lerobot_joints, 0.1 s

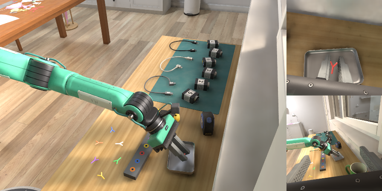R joints -26 43 57 117 -60 61 -51, 428 -524 274, 81 58 -7, 58 -81 5, 110. L joints 63 -20 -65 37 -136 43 5, 748 -296 22, 48 -52 -70, -74 -67 0, 17. Torso joints 591. Camera 460 -724 647, 28 74 -61, 92 -39 -5
{"right_j1.pos": -25.6, "right_j2.pos": 43.5, "right_j3.pos": 57.4, "right_j4.pos": 117.2, "right_j5.pos": -60.2, "right_j6.pos": 61.4, "right_j7.pos": -50.8, "right_grip.pos": 100, "left_j1.pos": 63.5, "left_j2.pos": -20.2, "left_j3.pos": -64.6, "left_j4.pos": 36.5, "left_j5.pos": -136.0, "left_j6.pos": 43.2, "left_j7.pos": 5.2, "left_grip.pos": 15, "t1.pos": 590.8}

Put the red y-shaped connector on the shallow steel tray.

{"right_j1.pos": -25.6, "right_j2.pos": 43.5, "right_j3.pos": 57.5, "right_j4.pos": 117.2, "right_j5.pos": -60.2, "right_j6.pos": 61.4, "right_j7.pos": -50.8, "right_grip.pos": 100, "left_j1.pos": 63.5, "left_j2.pos": -20.5, "left_j3.pos": -64.6, "left_j4.pos": 35.8, "left_j5.pos": -135.9, "left_j6.pos": 42.9, "left_j7.pos": 5.0, "left_grip.pos": 13, "t1.pos": 590.8}
